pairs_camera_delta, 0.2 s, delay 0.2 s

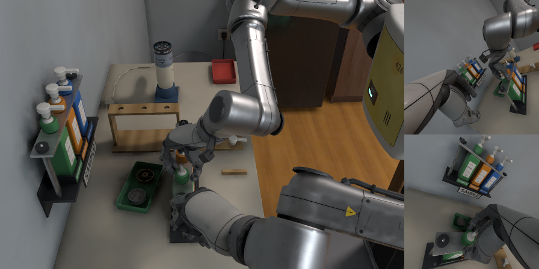R -43 85 923, 1 75 66, -85 -35 40, 38, tips 14 24 134, 25 77 135, 7 79 136, -11 45 65. L -10 159 690, -29 49 82, 66 73 -20, 30, tips 15 -28 134, 26 -73 135, 7 -74 135, -11 -43 71. Base. Camera 1638, -2 -75 -66

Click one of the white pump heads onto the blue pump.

R: position x=+2 y=-29 z=-22 rotation rx=+0.0 ry=+0.0 rz=-0.1 grip=-1 thumb thumb_x=+0 thumb_y=+0 thumb_z=+0 index index_x=+0 index_y=+0 index_z=+1 middle middle_x=+0 middle_y=-1 middle_z=+0 ring ring_x=+0 ring_y=-1 ring_z=+5 | L: position x=+0 y=+0 z=+0 grip=+1 thumb thumb_x=+0 thumb_y=+1 thumb_z=+0 middle middle_x=+0 middle_y=+0 middle_z=+0 ring ring_x=+0 ring_y=+0 ring_z=+0 | base forward=+0 left=+0 turn_left=+0.0
